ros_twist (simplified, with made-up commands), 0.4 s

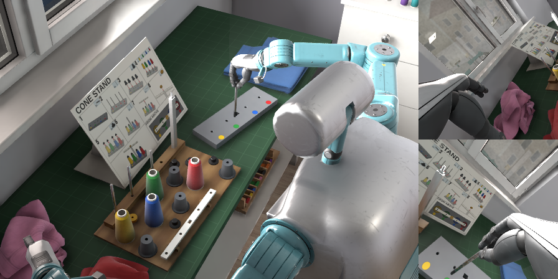R 577 -375 949, 19 -2 -98, 97 -13 19, 0, tips 15 41 124, 24 54 126, 6 54 125. L 515 460 996, 34 -14 -93, -88 31 -36, 96, tips 15 12 123, 21 -106 124, 4 -106 125. Base. Camera -173 812 2034, 43 -59 -69, -81 -59 0

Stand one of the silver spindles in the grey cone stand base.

right_twist: {linear: {x: 0.030, y: -0.217, z: -0.054}, angular: {x: -0.01, y: -0.01, z: -0.44}}
right_gripper: {position: 0.000}
right_thumb: {thumb_x: 0.000, thumb_y: 0.000, thumb_z: 0.000}
right_index: {index_x: 0.000, index_y: 0.000, index_z: 0.000}
right_middle: {middle_x: 0.000, middle_y: 0.000, middle_z: 0.000}
left_twist: {linear: {x: 0.000, y: 0.000, z: 0.000}, angular: {x: 0.00, y: 0.00, z: 0.00}}
left_gripper: {position: 0.096}
left_thumb: {thumb_x: 0.000, thumb_y: 0.000, thumb_z: 0.000}
left_index: {index_x: 0.000, index_y: 0.000, index_z: 0.000}
left_middle: {middle_x: 0.000, middle_y: 0.000, middle_z: 0.000}
cmd_vel: {linear: {x: 0.000, y: 0.000}, angular: {z: 0.000}}
